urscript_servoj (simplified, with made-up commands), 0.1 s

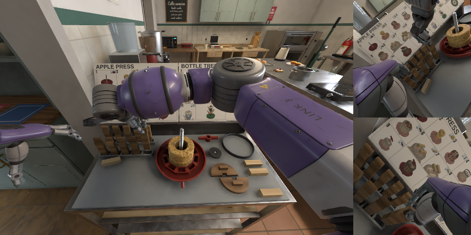R joints 114 5 -100 90 60 -93 85, 511 48 179, -2 -26 -97, 100 -7 -1, 5, tips 16 37 124, 23 57 125, 6 57 126, -10 41 59. L joints 77 89 -50 130 88 -62 13, 393 274 230, 0 0 -100, -87 49 0, 96, tips 15 24 116, 21 -118 116, 4 -118 118, -13 -119 114. Torso joints 492. Base. Head -12 38. Camera 137 -17 517, 77 -16 -61, -21 -98 0
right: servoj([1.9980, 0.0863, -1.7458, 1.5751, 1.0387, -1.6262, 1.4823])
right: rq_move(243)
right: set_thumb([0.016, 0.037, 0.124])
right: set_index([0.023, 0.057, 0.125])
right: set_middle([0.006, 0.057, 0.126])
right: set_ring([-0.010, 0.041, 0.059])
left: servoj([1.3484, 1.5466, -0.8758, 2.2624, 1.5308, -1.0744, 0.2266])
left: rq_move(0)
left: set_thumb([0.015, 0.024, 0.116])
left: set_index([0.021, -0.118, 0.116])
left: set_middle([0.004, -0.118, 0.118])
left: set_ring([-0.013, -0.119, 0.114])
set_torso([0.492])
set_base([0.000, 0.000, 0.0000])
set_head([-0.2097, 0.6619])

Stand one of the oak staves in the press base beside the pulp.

right: servoj([2.0316, 0.2767, -1.7191, 1.7586, 1.0032, -1.4160, 1.1672])
right: rq_move(255)
right: set_thumb([0.017, 0.058, 0.116])
right: set_index([0.022, 0.048, 0.122])
right: set_middle([0.005, 0.046, 0.121])
right: set_ring([-0.010, 0.042, 0.056])
left: servoj([1.3486, 1.5450, -0.8755, 2.2634, 1.5288, -1.0764, 0.2289])
left: set_index([0.021, -0.118, 0.117])
left: set_middle([0.003, -0.118, 0.118])
set_head([-0.2082, 0.6634])
